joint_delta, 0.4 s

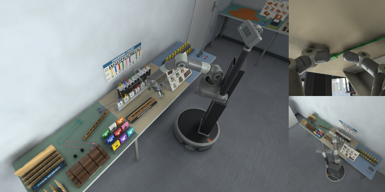R joints -31 60 -16 88 -13 73 61, 518 131 7, -39 -27 -88, 42 -90 10, 22, tips 0 -24 156, 30 122 160, 0 22 160, -30 122 159. Torso joints 797. Base. Camera 175 1356 1442, 27 -59 -76, -91 -41 0

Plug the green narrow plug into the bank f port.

R501497500503502501502507t500494505i500502498m500500500r500503497 B500500500
